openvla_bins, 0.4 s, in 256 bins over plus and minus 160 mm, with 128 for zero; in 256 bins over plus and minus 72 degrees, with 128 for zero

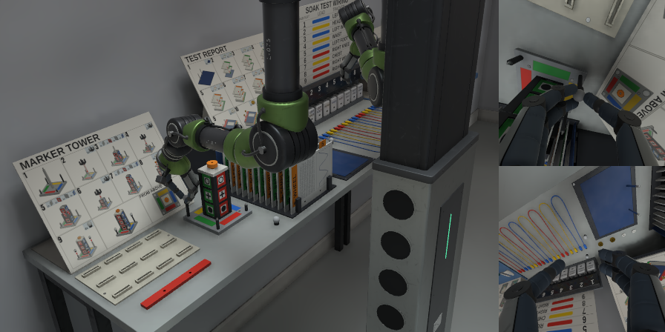R 349 -294 1632, -9 75 65, -87 27 -42, 50, tips 0 -34 145, 12 33 147, -12 33 147. L -180 80 1372, 17 79 59, -90 -13 42, 7, tips 0 11 144, 12 -15 147, -12 -12 146. Base. Camera 715, -6 -90 -43

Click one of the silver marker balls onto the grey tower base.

128 128 128 128 128 128 100 128 128 128 128 128 128 128 128 128 128 128 128 128 128 128 36 128 136 129 128 121 128 128 121 129 128 128 128
